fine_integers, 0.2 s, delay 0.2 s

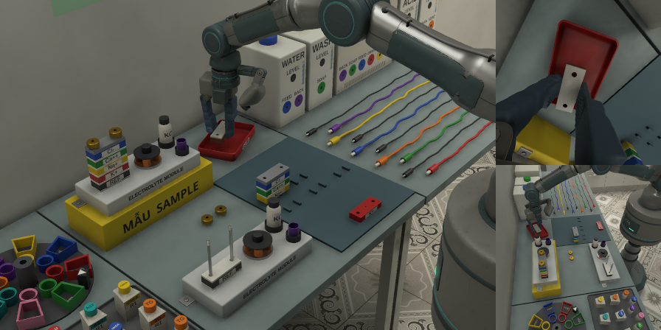R 746 -222 51, 1 0 -100, -100 -9 -1, 29. Base. Camera 47 1115 943, 36 -75 -55, -91 -42 -2
74563,-22224,5077,-23156,21157,-99,2885,0,0,0

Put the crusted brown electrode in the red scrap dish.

74147,-22257,4550,-23155,21160,-100,2494,-3,9,0
